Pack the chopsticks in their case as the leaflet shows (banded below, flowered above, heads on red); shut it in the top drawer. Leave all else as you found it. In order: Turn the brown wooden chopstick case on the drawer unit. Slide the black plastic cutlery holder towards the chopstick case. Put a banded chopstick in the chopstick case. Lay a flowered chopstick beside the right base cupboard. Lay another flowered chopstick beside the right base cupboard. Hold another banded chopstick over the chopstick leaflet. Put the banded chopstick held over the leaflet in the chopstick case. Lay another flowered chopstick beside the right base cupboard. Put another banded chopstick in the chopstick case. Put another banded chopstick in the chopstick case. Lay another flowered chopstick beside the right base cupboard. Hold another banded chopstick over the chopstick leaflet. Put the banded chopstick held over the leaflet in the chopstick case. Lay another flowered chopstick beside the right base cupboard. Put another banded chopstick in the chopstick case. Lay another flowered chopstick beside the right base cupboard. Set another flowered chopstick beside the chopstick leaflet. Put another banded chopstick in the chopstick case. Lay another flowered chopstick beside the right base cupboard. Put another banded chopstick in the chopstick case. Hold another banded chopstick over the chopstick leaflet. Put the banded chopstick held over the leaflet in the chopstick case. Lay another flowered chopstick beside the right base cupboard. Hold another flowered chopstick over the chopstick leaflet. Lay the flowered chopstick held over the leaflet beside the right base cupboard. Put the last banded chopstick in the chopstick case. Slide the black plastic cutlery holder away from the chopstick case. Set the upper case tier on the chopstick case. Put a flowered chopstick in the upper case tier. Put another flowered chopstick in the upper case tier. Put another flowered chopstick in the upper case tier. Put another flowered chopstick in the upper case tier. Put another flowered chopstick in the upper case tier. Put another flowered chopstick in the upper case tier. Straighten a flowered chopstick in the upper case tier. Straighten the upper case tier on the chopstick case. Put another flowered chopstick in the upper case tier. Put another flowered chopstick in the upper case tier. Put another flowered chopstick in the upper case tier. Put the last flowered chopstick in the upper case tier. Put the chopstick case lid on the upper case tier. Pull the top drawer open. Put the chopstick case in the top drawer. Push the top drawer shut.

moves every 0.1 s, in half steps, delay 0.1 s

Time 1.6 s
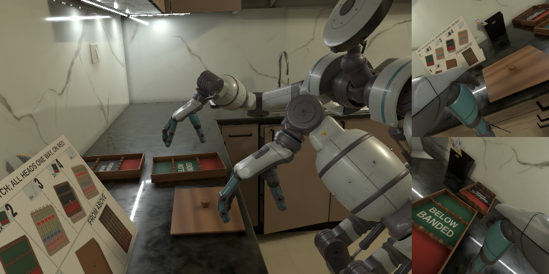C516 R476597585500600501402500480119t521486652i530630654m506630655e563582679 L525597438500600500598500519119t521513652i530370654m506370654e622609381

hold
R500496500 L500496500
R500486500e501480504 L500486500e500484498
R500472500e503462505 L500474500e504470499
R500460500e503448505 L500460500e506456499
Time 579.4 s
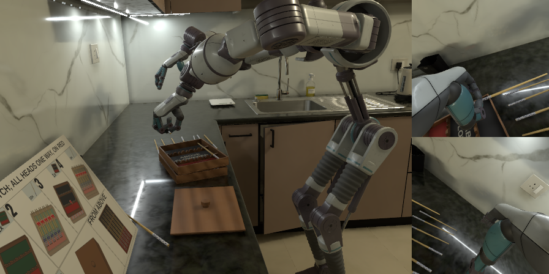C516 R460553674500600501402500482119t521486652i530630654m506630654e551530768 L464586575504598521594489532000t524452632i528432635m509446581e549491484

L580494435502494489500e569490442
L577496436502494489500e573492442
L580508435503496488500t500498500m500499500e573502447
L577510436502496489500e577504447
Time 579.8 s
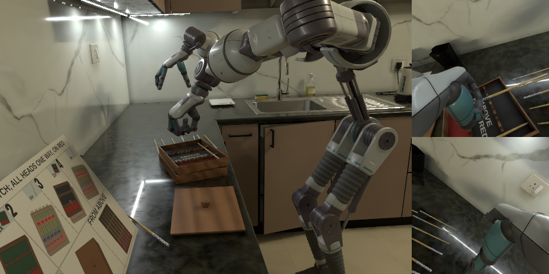C516 R460553674500600501402500482119t521486652i530630654m506630654e551531768 L480585562509597523592483536000t524452632i528432635m509446581e563489472

L578516434502494489500e579510451
L577522436504494491500e583510453
L574528441504496491500
L565526447503498492500
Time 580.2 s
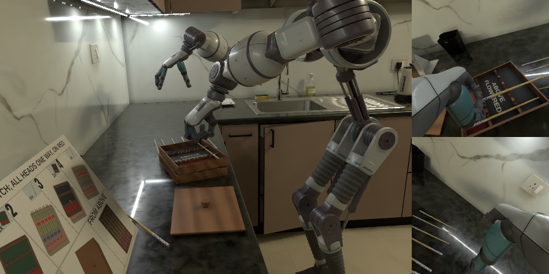C516 R460553674500600501402500482119t521486652i530630654m506630654e551531768 L497588549514596526589476539000t524452633i528432635m509445581e580491461

L546524463502498494500
L523522484
L504518498
L497512501
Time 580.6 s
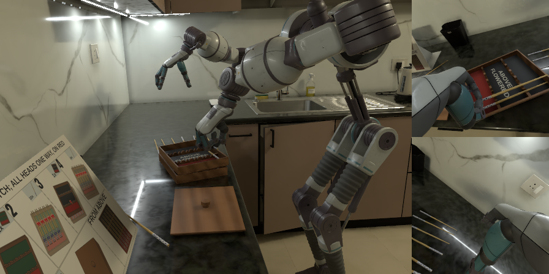C516 R460553674500600501402500482119t521486652i530630654m506630654e551531768 L505593542517595527588473539000t524452633i528432635m509445581e591494456

L498508499
hold
hold
hold
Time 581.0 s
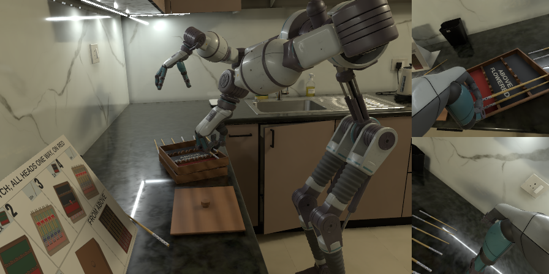C516 R460553674500600501402500482119t521486652i530630654m506630654e551531768 L504594542517595527588473539000t524452633i528432635m509445581e591495456

hold
L504522505502498501500
L506540509503496502500i500504498e491514503
L507540507
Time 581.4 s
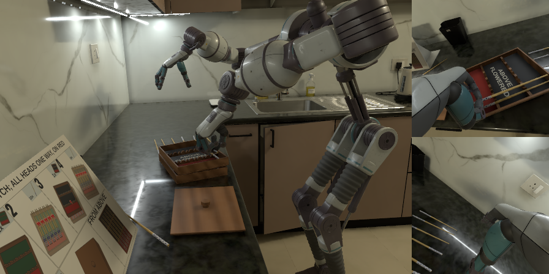C516 R460553674500600501402500482119t521486652i530630654m506630654e551531768 L505597543517595528588473540000t524452633i528432635m509445581e591496456

L502524504
L502516501
L500514500
hold
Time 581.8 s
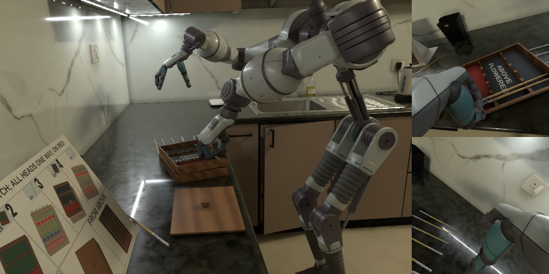C516 R460553674500600501402500482119t521486652i530630654m506630654e551531768 L505602544516594529587473540000t524452633i527432635m509445581e589498456

hold
hold
hold
Lt500499500i500502499
Lt500500501i500500501
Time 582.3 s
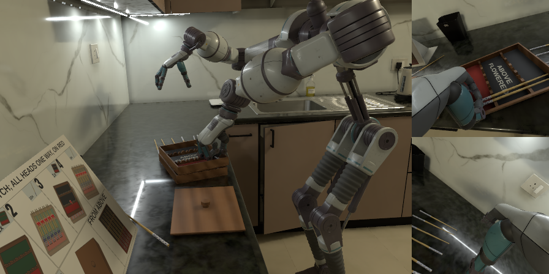C516 R460553674500600501402500482119t521486652i530630654m506630654e551531768 L505602544516594529587473540000t524452633i527432635m509445581e589498456

Lt500501500i500499500
hold
Lt500502500i500498499
Lt500503501
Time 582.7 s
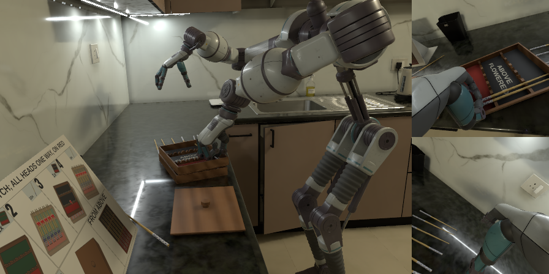C516 R460553674500600501402500482119t521486652i530630654m506630654e551531768 L505602543516594529587473540000t524452632i527431635m509445581e589498456

Lt500507501i499495500m500500501
Lt500508501i499495500m500501506
Lt499509501m500501508
Lt500508502m500501508
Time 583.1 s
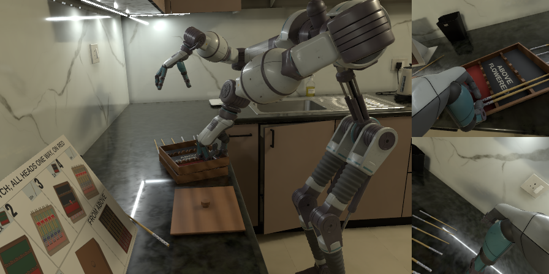C516 R460553674500600501402500482119t521486652i530630654m506630654e551531768 L505602543516594529587473540000t524456632i527426635m509446584e589498456

L503496502t500507502m500500506
L503482499m500500503
L500462500t499504502m500500502
L499446502t500498500
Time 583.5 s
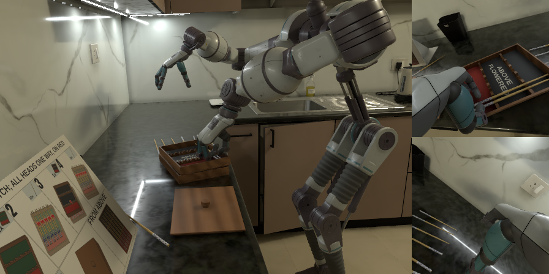C516 R460553674500600501402500482119t521486652i530630654m506630654e551531768 L505600543516594529587473540007t524463634i527425635m509446592e589498456

L485446519497502501500t500496500m500500501e487474506
L460454543492504502500t500495499e439468527
L436464566488508504500e402468548
L425472575487510506500e393472559
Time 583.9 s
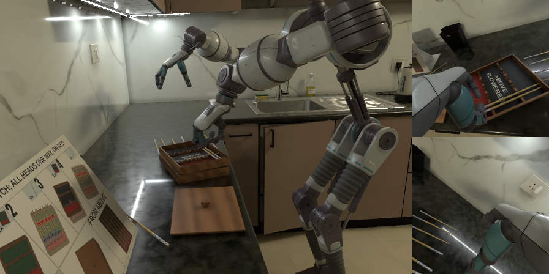C516 R460552674500600501402500482119t521486652i530630654m506630654e551531768 L501590549515596525589476540004t524459633i527425635m509446592e586493458

L425480575487510506500e397478564
L428486575487508506500e397484571
L429494576488508507500e401490576
L429504576488510507500e408496576
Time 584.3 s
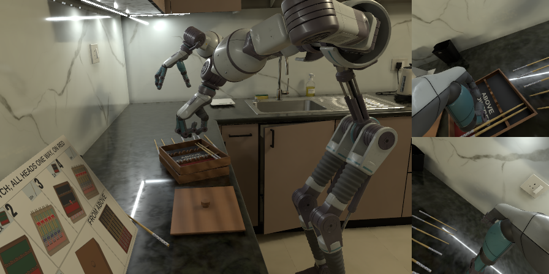C516 R460553674500600501402501482119t521486652i530630654m506630654e551530768 L485586564513598515592482536003t524459633i527425635m509446592e564488471

L425506575489510510500e417500577
L428518575490510508500e423510579
L429524573492508509500e429516580
L432530572493508510500e433522581
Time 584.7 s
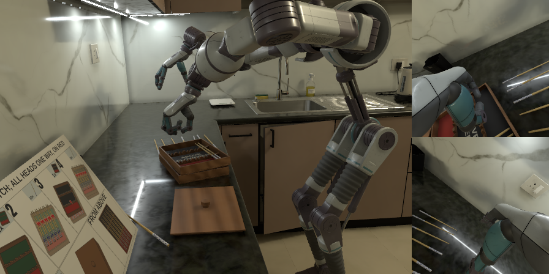C516 R460552674500600501402500482119t521486652i530630654m506630654e551531768 L469588579509599507595489530003t524459633i527425635m509446592e546488487

L434542569493508510500e439530575
L434544569495508508500e444534578
L439542561495508508500e454534570
L449536550497506508500e466530556
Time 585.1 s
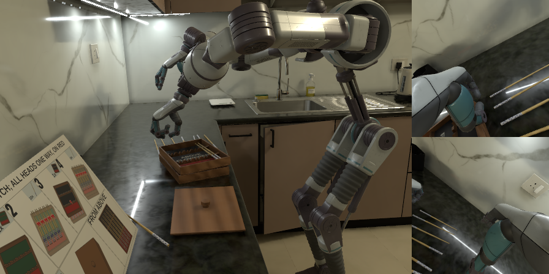C516 R460553674500600501402501482119t521486652i530630654m506630654e551531768 L456596594504600502597495525003t524459633i527425635m509446592e533493504

L466536535498504506500e476530541
L475524524498502506500
L483514515500502504500
L492514509
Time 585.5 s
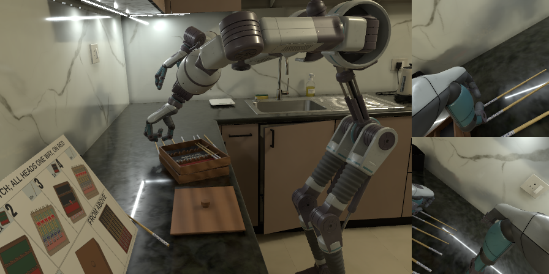C516 R460552674500600501402500482119t521486652i530630654m506630654e551531768 L448602601501600500597499522003t524459633i527425635m509446592e527498514

L495506504
hold
hold
hold
L497522498t500502500i500498500
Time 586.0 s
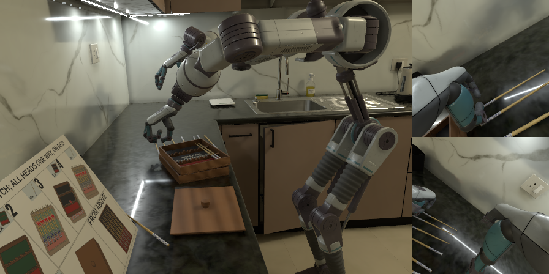C516 R460553674500600501402500482119t521486652i530630654m506630654e551531768 L447603602500600500598500522003t524459633i527425635m509446592e526500516

L493542496499500502500e496524509
L493552496e495528511
L494540498e497522508
L498530499
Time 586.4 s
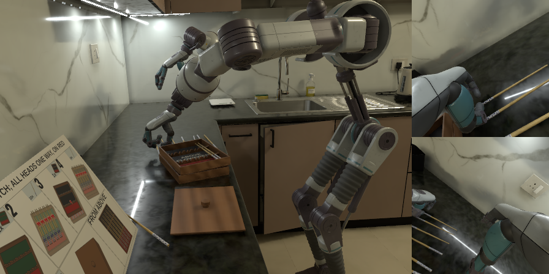C516 R460553674500600501402500482119t521486652i530630654m506630654e551531768 L446610601500600500598500522005t524460633i527423635m509446593e526504517

L500516500
L501514498
L500512500
L500508500
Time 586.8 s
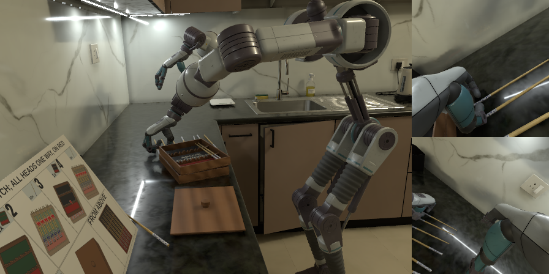C516 R460553674500600501402500482119t521486652i530630654m506630654e551531768 L446614601500600500598500522005t524460633i527423635m509446593e526507518

hold
hold
Lt500496500i500503500
Lt500495500i500504500
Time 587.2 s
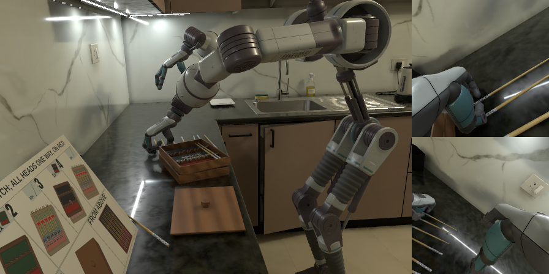C516 R460553674500600501402500482119t521486652i530630654m506630654e551531768 L446615601500600500598500522005t524460633i527423635m509446593e526508518

hold
L500504500t500497501i500504501
Lt500498501i500504501
Lt500498501i500504501
